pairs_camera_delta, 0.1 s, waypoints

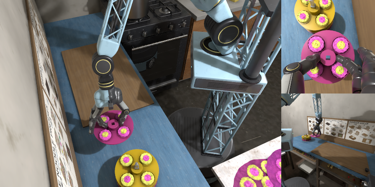R -122 126 932, 7 87 48, -98 16 -13, 43, tips 0 -35 176, 30 94 177, 0 32 178, -30 96 176. Base. Camera 947, -1 -66 -75

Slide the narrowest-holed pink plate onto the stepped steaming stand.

position x=+37 y=+29 z=-65 rotation rx=-0.1 ry=+1.1 rz=+0.9 grip=-15 thumb thumb_x=+0 thumb_y=+5 thumb_z=-1 index index_x=+0 index_y=+0 index_z=+0 middle middle_x=+0 middle_y=-9 middle_z=-2 ring ring_x=+0 ring_y=+0 ring_z=+0 | base forward=+0 left=+0 turn_left=+0.0
